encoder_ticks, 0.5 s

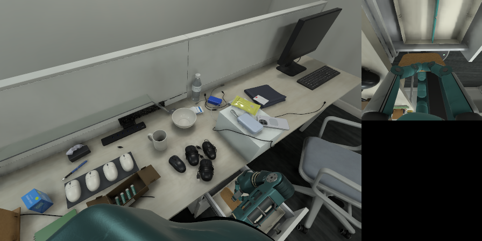R joints 13 10 104 34 -105 140, 399 -10 768, -30 7 -95, -68 -71 17, 1, tips 0 -7 151, 6 4 151, -11 6 152. Torso joints 619. Base. Head 41 49. Camera 89 51 1511, 49 43 -76, 66 -75 0
2191,2166,3229,2434,853,3640,1,0,-7,151,6,4,151,-11,6,152,619,0,0,2048,2516,2607

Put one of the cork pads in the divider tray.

2186,2146,3088,2424,998,3550,0,0,2,146,-5,-3,143,5,-3,143,619,0,0,2048,2515,2608
